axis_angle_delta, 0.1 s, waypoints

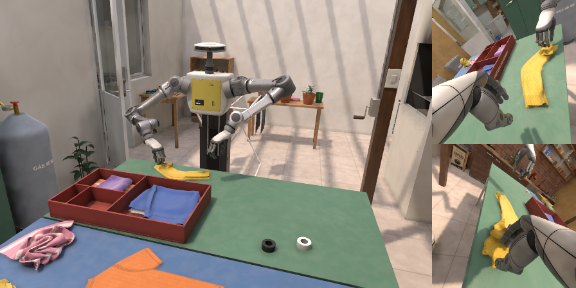R 527 -169 837, 2 4 -100, 39 92 4, 33, tips 15 26 134, 25 75 135, 6 75 136, -11 76 132. L 579 229 953, 0 0 -100, -71 70 0, 31, tips 15 -27 134, 25 -74 135, 6 -75 135, -11 -75 131. Base. Camera 2098 689 1595, -90 -28 -34, -30 95 2

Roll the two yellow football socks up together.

right position: 0.1 0.0 -0.4; rotation: 0.32 -0.42 0.85 0.7; gripper: 3.2; thumb: 0.0 0.0 0.0; index: 0.0 0.0 0.0; middle: 0.0 0.1 0.0; ring: 0.0 0.0 0.0
left position: 0.0 0.0 0.0; rotation: -0.21 0.36 0.91 0.3; gripper: 3.1; thumb: 0.0 -0.1 0.0; index: 0.0 0.1 0.0; middle: 0.0 0.1 0.0; ring: 0.0 0.1 0.0
base: -0.1 0.1 0.0
